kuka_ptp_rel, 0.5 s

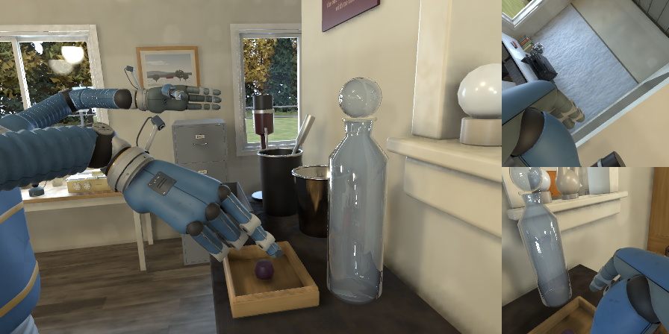R joints 104 61 81 115 43 78 -50, 787 -388 119, 56 27 -79, 52 -85 8, 110, tips 27 -18 196, 27 167 197, 10 70 120, -19 65 107. L joints 147 70 45 125 24 40 -5, 746 320 391, 71 -70 -9, -70 -71 0, 154, tips 26 17 196, 37 -167 199, 7 -168 200, -22 -169 194. Torso joints 429. Camera 721 -974 389, 16 96 -22, 98 -17 -4

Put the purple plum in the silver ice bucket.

R: PTP_REL {A1 -1.55, A2 -0.51, A3 1.57, A4 0.22, A5 0.03, A6 2.26, A7 -0.91}
R: GRIP(110.0)
L: PTP_REL {A1 -0.35, A2 0.13, A3 0.03, A4 0.15, A5 -0.54, A6 0.08, A7 0.29}
SET_torso({t1 2.9})
